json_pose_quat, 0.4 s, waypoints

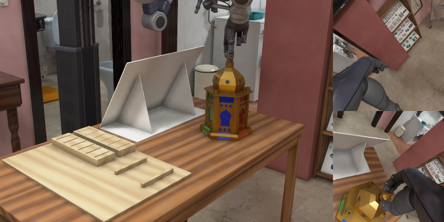R 590 -69 281, 0 0 -100, -43 90 0, 20, tips 15 29 126, 24 64 126, 6 65 126, -10 41 66, -22 39 59. L 244 549 354, 0 0 -100, -50 -86 0, 96, tips 15 12 123, 21 -106 124, 4 -106 125, -13 -107 122, -28 -104 102. Base. Camera 1036 -1378 553, -44 84 -33, 88 47 1
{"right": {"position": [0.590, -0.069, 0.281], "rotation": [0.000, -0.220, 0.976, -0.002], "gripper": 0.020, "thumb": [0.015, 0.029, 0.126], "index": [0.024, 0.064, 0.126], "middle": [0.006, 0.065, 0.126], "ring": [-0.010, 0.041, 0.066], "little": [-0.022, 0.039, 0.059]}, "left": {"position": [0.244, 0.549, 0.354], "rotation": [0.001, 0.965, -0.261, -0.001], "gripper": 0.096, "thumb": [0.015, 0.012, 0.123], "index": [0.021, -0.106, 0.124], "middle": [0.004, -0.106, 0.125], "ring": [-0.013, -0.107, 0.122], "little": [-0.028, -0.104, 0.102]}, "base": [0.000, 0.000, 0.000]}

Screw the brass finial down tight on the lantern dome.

{"right": {"position": [0.590, -0.070, 0.280], "rotation": [-0.001, -0.151, 0.989, -0.002], "gripper": 0.004, "thumb": [0.016, 0.040, 0.122], "index": [0.023, 0.058, 0.124], "middle": [0.006, 0.060, 0.124], "ring": [-0.010, 0.041, 0.062], "little": [-0.020, 0.039, 0.056]}, "left": {"rotation": [-0.004, 0.964, -0.265, -0.003]}}
